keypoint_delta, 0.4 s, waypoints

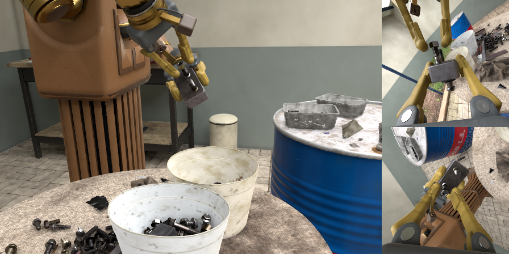R -26 88 648, 36 74 57, -73 60 -32, 23. L -8 137 665, 11 10 -99, -88 48 -5, 45. Camera 341, -1 32 95, 100 3 0

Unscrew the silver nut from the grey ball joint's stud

R500500499494512489505487513 L500498500511495501489505499
